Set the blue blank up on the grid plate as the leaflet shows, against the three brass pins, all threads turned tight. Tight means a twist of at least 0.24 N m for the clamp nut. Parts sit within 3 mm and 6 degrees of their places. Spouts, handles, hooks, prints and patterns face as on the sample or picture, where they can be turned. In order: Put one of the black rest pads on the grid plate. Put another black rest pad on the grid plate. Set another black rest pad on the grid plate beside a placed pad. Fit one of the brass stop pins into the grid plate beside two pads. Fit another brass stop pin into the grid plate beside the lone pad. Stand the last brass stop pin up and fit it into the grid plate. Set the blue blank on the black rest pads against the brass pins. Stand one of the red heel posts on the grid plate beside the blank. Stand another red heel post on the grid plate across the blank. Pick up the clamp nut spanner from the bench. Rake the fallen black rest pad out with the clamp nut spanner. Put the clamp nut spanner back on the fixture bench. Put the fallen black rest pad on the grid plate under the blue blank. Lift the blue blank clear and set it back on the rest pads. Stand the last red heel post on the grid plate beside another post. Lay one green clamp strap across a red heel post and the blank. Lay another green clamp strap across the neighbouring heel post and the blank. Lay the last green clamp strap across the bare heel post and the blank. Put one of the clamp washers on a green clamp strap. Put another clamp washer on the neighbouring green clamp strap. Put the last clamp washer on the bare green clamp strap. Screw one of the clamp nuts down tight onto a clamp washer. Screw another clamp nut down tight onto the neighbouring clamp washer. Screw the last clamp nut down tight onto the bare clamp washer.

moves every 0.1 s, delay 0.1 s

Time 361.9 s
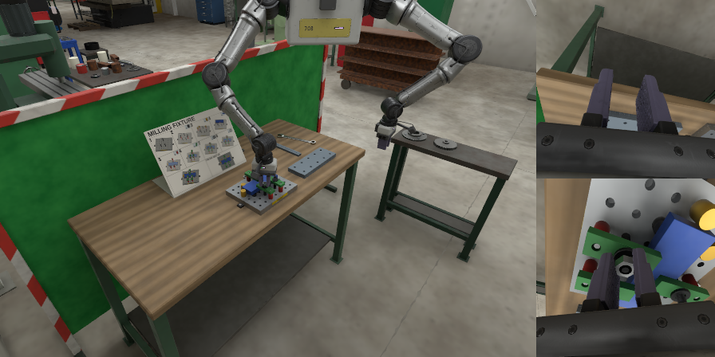C534 R495690523500600500407500536018e449597571 L628674570500600500440500420028e688573576

R500500500500557500500e502509510
R500500500500557500500
R500500500500556500500
R500500500500556499500
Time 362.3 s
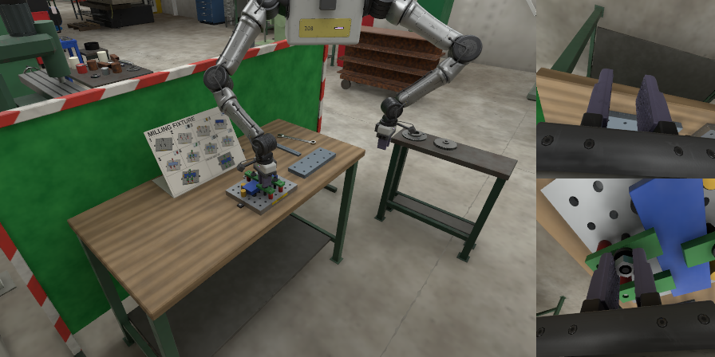C534 R495690523500600500466500594018e450601576 L628674570500600500440500420028e688573576

R500500500500557499500
R500501500500557500500
R500501500500557500500
R500501500500556499500
